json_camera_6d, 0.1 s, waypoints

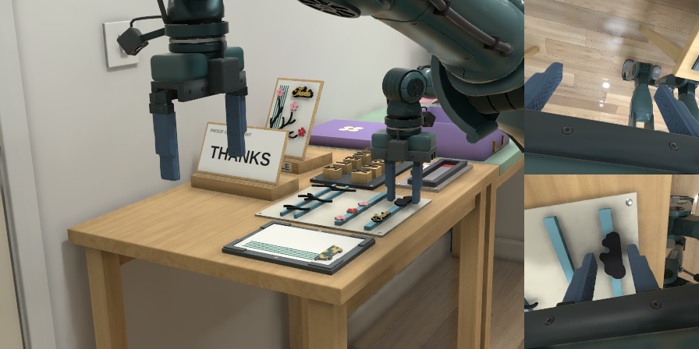R 267 40 1348, 5 96 26, 88 8 -47, 37. L -65 -20 820, 4 97 26, 57 -23 79, 110. Base. Camera 420, -4 -97 -26
{"right": {"position": [0.267, 0.040, 1.348], "rotation": [0.480, -0.251, 0.841, 0.876, 0.084, -0.475], "gripper": 0.037}, "left": {"position": [-0.065, -0.020, 0.820], "rotation": [-0.823, -0.112, 0.557, 0.567, -0.234, 0.790], "gripper": 0.110}, "base": [0.000, 0.000, 0.000]}

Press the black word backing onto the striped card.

{"right": {"position": [0.267, 0.039, 1.348], "rotation": [0.476, -0.250, 0.843, 0.878, 0.087, -0.470], "gripper": 0.000}, "left": {"position": [-0.065, -0.020, 0.820], "rotation": [-0.823, -0.112, 0.557, 0.567, -0.234, 0.790], "gripper": 0.110}, "base": [0.000, 0.000, 0.000]}
